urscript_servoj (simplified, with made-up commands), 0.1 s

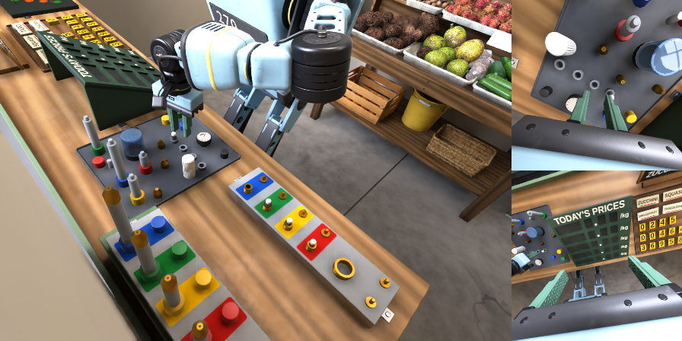R joints 139 38 -77 97 115 -114 67, 438 -193 375, 0 0 -100, 0 -100 0, 110. L joints 122 39 -107 116 90 -77 95, 432 159 70, 0 1 -100, 32 -95 -1, 28. Torso joints 434. Base. Camera 739 676 575, -53 -43 -73, -72 68 12
right: servoj([2.4256, 0.6675, -1.3445, 1.6978, 2.0127, -1.9951, 1.1681])
right: rq_move(0)
left: servoj([2.1239, 0.6881, -1.8631, 2.0290, 1.5766, -1.3469, 1.6511])
left: rq_move(190)
set_torso([0.434])
set_base([0.000, 0.000, 0.0000])

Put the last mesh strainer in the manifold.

right: servoj([2.4263, 0.6667, -1.3440, 1.6987, 2.0141, -1.9949, 1.1702])
left: servoj([2.0959, 0.6068, -1.8484, 1.9877, 1.5686, -1.3388, 1.6732])
